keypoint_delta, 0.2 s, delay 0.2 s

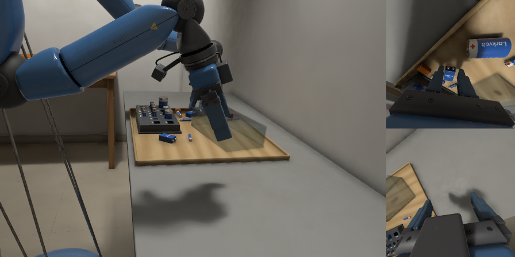R 71 183 591, 41 91 8, -7 12 -99, 94. L 34 302 1149, -22 94 -27, 78 0 -63, 34. Base. Camera 1121, 2 32 95, 100 -7 0

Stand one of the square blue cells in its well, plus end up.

R500500500 L500514500501500501501500501 B500500500
